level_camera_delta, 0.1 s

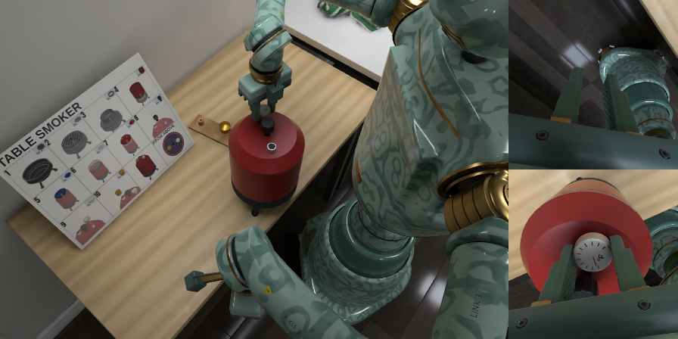R 28 712 587, -1 100 0, 80 1 59, 35. L -4 739 170, 1 100 -1, 10 1 100, 22. Base. Camera 1812, 1 86 51, 100 -1 0

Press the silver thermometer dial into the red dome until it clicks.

R499501501500500499465 L498500500500500500500 B500500500
